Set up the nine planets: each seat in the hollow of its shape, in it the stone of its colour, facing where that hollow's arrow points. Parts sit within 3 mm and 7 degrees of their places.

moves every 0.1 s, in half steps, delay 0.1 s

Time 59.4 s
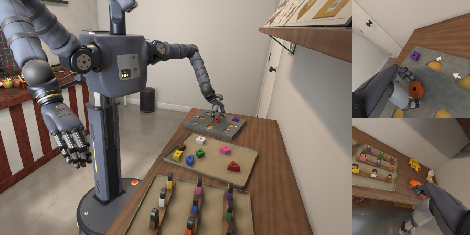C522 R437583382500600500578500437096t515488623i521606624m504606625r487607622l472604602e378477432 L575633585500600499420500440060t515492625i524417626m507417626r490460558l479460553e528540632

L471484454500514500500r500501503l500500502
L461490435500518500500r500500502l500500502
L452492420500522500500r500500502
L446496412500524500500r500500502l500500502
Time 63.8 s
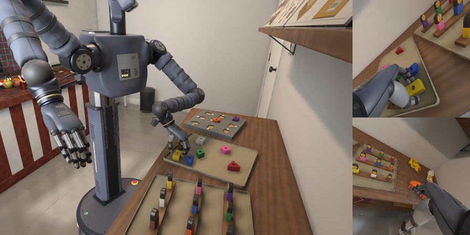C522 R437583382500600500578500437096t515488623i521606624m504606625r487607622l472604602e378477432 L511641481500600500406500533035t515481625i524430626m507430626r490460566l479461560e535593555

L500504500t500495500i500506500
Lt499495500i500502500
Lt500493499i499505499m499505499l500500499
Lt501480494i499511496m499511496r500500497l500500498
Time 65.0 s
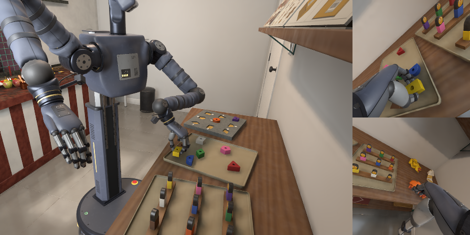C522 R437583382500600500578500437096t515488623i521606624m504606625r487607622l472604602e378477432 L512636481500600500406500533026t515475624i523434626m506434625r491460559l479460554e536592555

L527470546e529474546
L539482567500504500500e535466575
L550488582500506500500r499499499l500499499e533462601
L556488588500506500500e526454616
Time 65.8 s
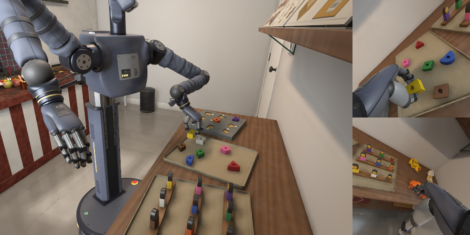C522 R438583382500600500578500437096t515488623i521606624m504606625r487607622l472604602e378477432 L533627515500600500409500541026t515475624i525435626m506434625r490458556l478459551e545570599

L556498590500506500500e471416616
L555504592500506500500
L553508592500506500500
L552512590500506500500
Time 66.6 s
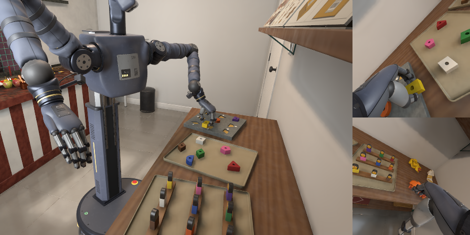C522 R438583382500600500578500437096t515488623i521606624m504606625r487607622l472604602e378477432 L555631553500600501413500549026t515475624i525435626m506434625r490458556l478458551e528540632

L534504557498504500500
L520508534
L509512515
L504512504
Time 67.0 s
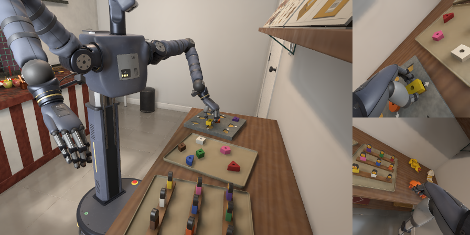C522 R437583382500600500578500437096t515488623i521606624m504606625r487607622l472604602e378477432 L561633564500600500414500551026t516475624i525435626m506434625r490457556l478458551e523533636

L502508500
L500504500
hold
hold
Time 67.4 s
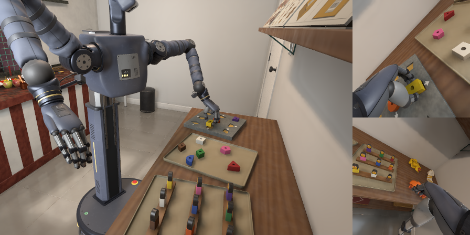C522 R438583382500600500578500437096t515488623i521606624m504606625r487607622l472604602e378477432 L562635564500600500414500551026t516475624i525435626m506434625r490457556l478458551e523534636

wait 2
L502504498
L504508498
L502508498
L502508498
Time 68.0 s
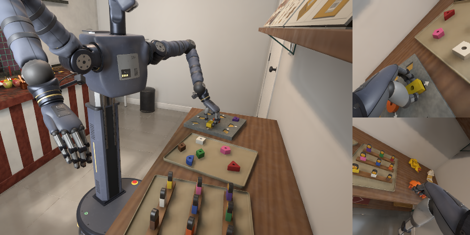C522 R438583382500600500578500437096t515488623i521606624m504606625r487607622l472604602e378477432 L562636564500600500414500551026t516475624i525435626m506434625r490457556l478458551e524534635

L502508500
L500508500
L498508500
L498508500
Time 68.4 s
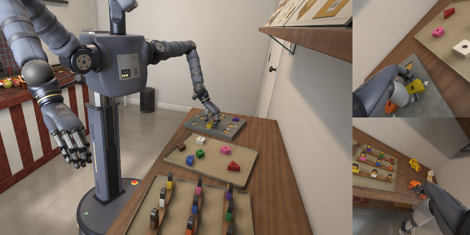C522 R438583382500600500578500437096t515488623i521606624m504606625r487607622l472604602e378477432 L562638564500600500414500551026t516475624i525435626m506434625r490457556l478458551e525536635

L500508500
L500506500
hold
hold
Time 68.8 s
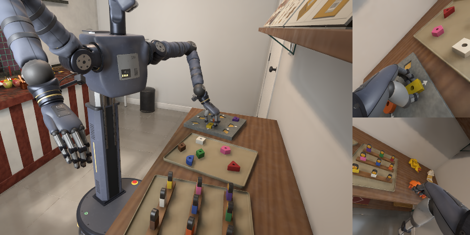C522 R437583382500600500578500437096t515488623i521606624m504606625r487607622l472604602e378477432 L562639564500600500414500551026t516475624i525435626m506434625r490457556l478458551e526537634

hold
hold
Lt505467487i496520492m499516493
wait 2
Lt503482495i499510497m500508497
L500498502t500499500i501500500m500500501
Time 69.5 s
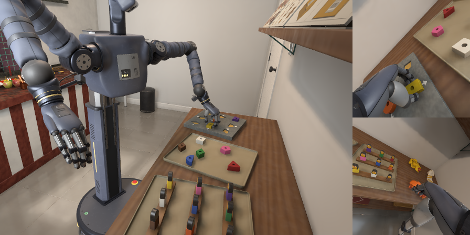C522 R437583382500600500578500437096t515488623i521606624m504606625r487607622l472604602e378477432 L562639564500600500414500551026t516476624i524435625m506434625r490457556l478458551e526537634

Lt500501500i501498500m500498500
L500496500t500502500i500497500m500497500
L500486500t500503500i500497500m500496500
L500476498t500506500i500492500m500493500r500501502l500501501
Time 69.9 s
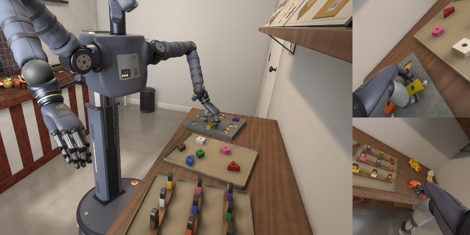C522 R438583382500600500578500437096t515488623i521606624m504606625r487607622l472604602e378477432 L562638564500600500414500551032t516478624i524432626m506431626r490457556l478458551e525537634

L496470496t500512500i500487500m500487500r500500504l501503503
L491466489t500509500i499489500r500501504l500502505
L480472472r500503504
L467484453500502500500t500501500r500503504l500500502
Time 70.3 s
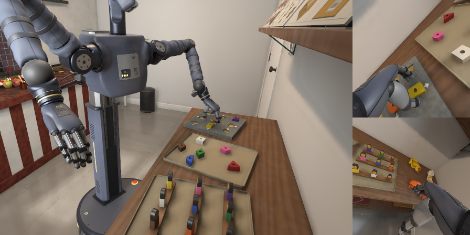C522 R437583382500600500578500437096t515488623i521606624m504606625r487607622l472604602e378477432 L560631561500600500414500551055t515489624i524419626m506418626r490459561l478461555e524534635

L455490433500506500500r500501505l500499503
L446494420502506500500
L440498415502506500500r500500502l501500502
L440502413500506500500r500500501l501500501
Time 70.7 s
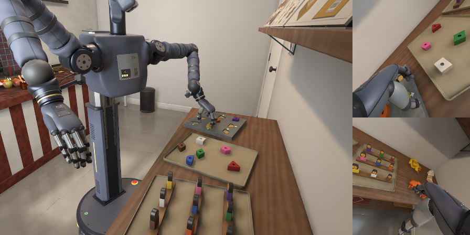C522 R437583382500600500578500437096t515488623i521606624m504606625r487607622l472604602e378477432 L548630544500600500416500555056t515489624i524418626m506418626r490460565l478460558e531544629

L440504413500506500500e547574437
L440506413500506500500l500500501e546576425
L440506413500506500500e540578417
L438508415500506500500l500501501e533580410
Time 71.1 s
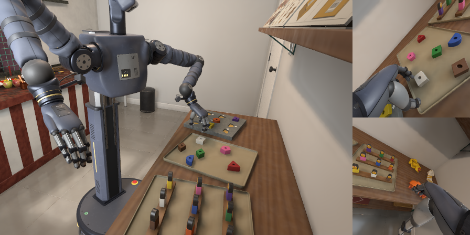C522 R438583382500600500578500437096t515488623i521606624m504606625r487607622l472604602e378477432 L535631525500600500419500558056t515489624i524418626m506418626r490460566l479460559e540561614

L438510415500506500500e523580403
L438510419500506500500e513574399
L443508426500504500500e507562402
L453506436500504500500
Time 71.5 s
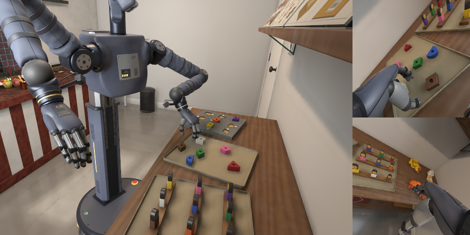C522 R438583382500600500578500437096t515488623i521606624m504606625r487607622l472604602e378477432 L523633509500600500421500561056t515489624i524418626m506418626r490460566l479461560e544574597

L467506457
L482506477500502500500
L493506491
L498504498
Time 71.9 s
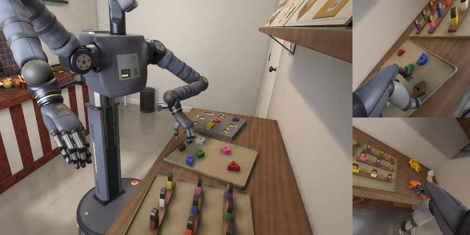C522 R437583382500600500578500437096t515488623i521606624m504606625r487607622l472604602e378477432 L517634501500600501422500563056t515489624i524418626m506418626r490460566l479461560e543582583

L500502500
hold
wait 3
L500506502t500495500i500505500m500505500
L498514502
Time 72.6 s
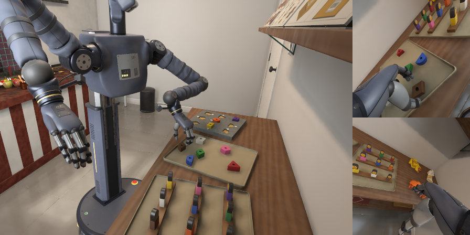C522 R437583382500600500578500437096t515488623i521606624m504606625r487607622l472604602e378477432 L517635500500600501422500563056t515489624i524418626m506418626r490460566l479461560e543582583

L498520500t499495500i500505500m500505500
L498522500498500500500t499496500i500506500m500506500
L498520500t500496500i500506500m500506500
L500516500t500496500i500506500m500506500
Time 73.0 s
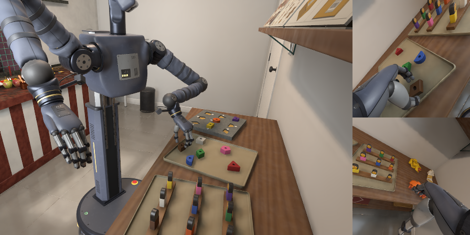C522 R437583382500600500578500437096t515488623i521606624m504606625r487607622l472604602e378477432 L516639501500600500422500563042t515483624i524426626m506425626r490460566l479461560e541584584

L500512500t500496500i500506500m500506500
L500508500t500496500i500506500m500506500
L500504500t500495500i500507500m500506500
Lt500495500i500507500m500506500
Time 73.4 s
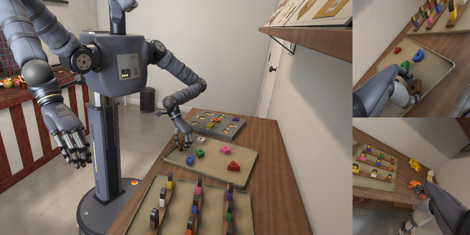C522 R437583382500600500578500437096t515488623i521606624m504606625r487607622l472604602e378477432 L517641500500600500422500563032t515479625i524432626m506432626r490460566l479461560e541585584

Lt500498499i500502499m500502499
Lt501486497i499507498m500506497r500500499l500500499
L500504502t503473492i498512495m499511494r500500497l501500497
Lt504464487i498516494m499515493
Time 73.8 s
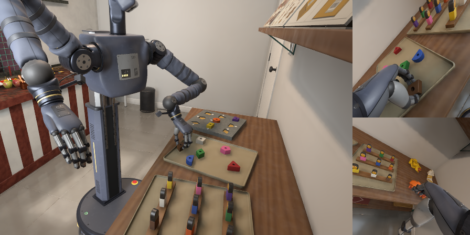C522 R437583382500600500578500437096t515488623i521606624m504606625r487607622l472604602e378477432 L516641500500600500422500563028t515479624i524436626m507435625r490460565l479461559e541585584

L502502500500500500500r500500497l501499497
L502494500t504465488i498516494m499515494r500500497l501499497
L502484500
L504468502i497517494r500500497l500500498
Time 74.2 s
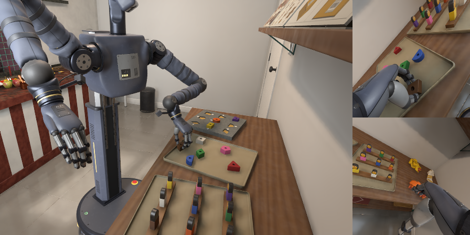C522 R438583382500600500578500437096t515488623i521606624m504606625r487607622l472604602e378477432 L517641501500600500422500563026t515477624i524436625m506436625r490460561l479460555e541585585

L510458507e514476505
L525462518r500499497l500500498e516466521
L540472531500498500500e513460545
L559478546500496500500e507448569
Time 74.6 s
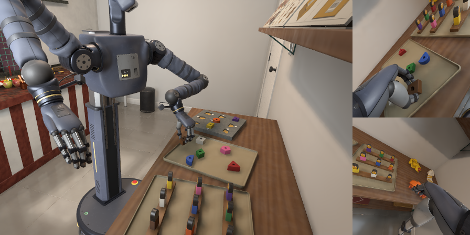C522 R437583382500600500578500437096t515488623i521606624m504606625r487607622l472604602e378477432 L520633503500600500422500563026t515477624i524436625m505436625r491460558l479460553e544580587

L574482558500496500500r499499498l500499499e500434584
L582486562500496500500e494428588
L584488562500494500500
L584490562500494500500r500498499l500499499
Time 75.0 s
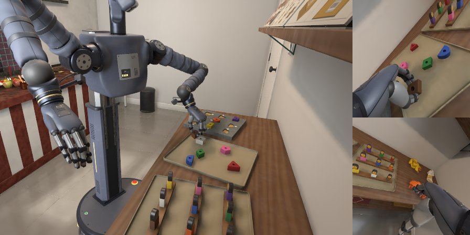C522 R438583382500600500578500437096t515488623i521606624m504606625r487607622l472604602e378477432 L537629516500600500420500560026t515477624i524436625m505436625r490459556l479459552e544566604

L584492562500496500500
L584500564500496500500
L584506564500494500500
L582512562500494500500
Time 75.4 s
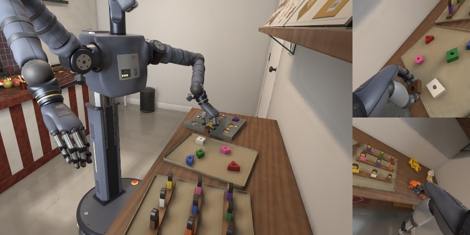C522 R437583382500600500578500437096t515488623i521606624m504606625r487607622l472604602e378477432 L558629532500600500417500556026t515477624i524436625m505436625r490457556l478458551e537551622

L582516562500494500500
L582514562500494500500
L578508560
L564504551500496498500
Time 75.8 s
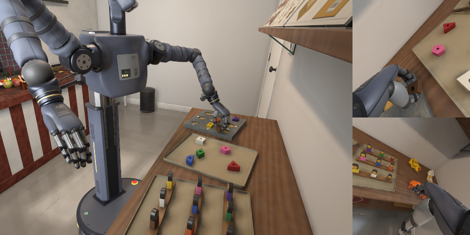C522 R438583382500600500578500437096t515488623i521606624m504606625r487607622l472604602e378477432 L576632545499600500416499554026t515477624i524436625m505436625r490457556l478458551e533546627

L551502538
L530508522500498500500
L513512511
L504514504
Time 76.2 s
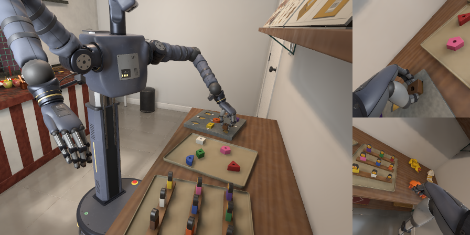C522 R438583382500600500578500437096t515488623i521606624m504606625r487607622l472604602e378477432 L583634551500600500415500552026t515477624i524436625m505436625r490457556l478458551e533545627

L500510500
L500504500
L500500500
hold
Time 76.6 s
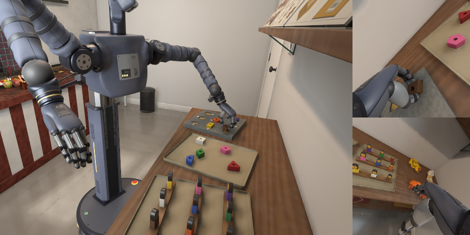C522 R438583382500600500578500437096t515488623i521606624m504606625r487607622l472604602e378477432 L583635551500600500415500552026t515477624i524436625m505436625r490457556l478458551e533546627

hold
Lt503466488
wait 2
L500500498500496500500
L502502496500494500500
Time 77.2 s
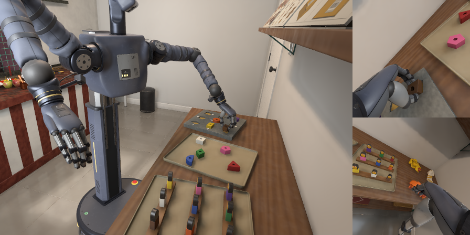C522 R438583382500600500578500437096t515488623i521606624m504606625r487607622l472604602e378477432 L584635551500600500414500551026t514477624i524436625m505436625r490457556l478458551e533546627

L502506498500496500500
L502510500
L500510500500498500500
L500508500
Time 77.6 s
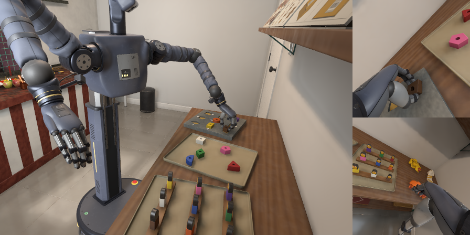C522 R438583382500600500578500437096t515488623i521606624m504606625r487607622l472604602e378477432 L584637551500600500413500549026t514477624i524436625m505436625r490457556l478458551e534547626

L500508500
L500508500
L500506500
L500506500
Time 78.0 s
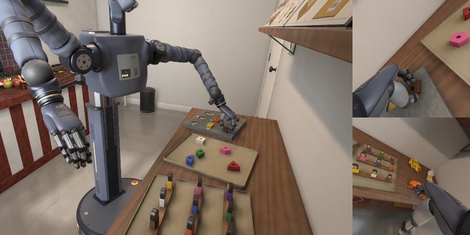C522 R438583382500600500578500437096t515488623i521606624m504606625r487607622l472604602e378477432 L584639551500600500413500549026t514477624i524436625m505436625r490457556l478458551e534548625

hold
hold
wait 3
Lt501482495i499509497m500508497
L498500500t500501500i500501500m500501500
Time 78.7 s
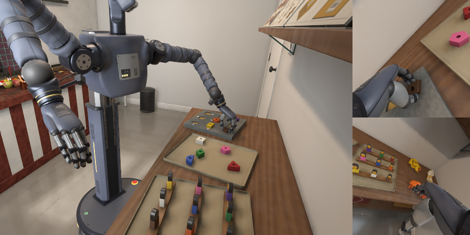C522 R437583382500600500578500437096t515488623i521606624m504606625r487607622l472604602e378477432 L584639551500600500413500549026t514477624i524436625m505435625r490457556l478458551e534548625

Lt500501500i500498500m500499500
L500496500t500502500i500497500m500497500
L500488500t500503500i500496500m500496500
L500478500t501506500i500491500m500491500r500501502l500501501
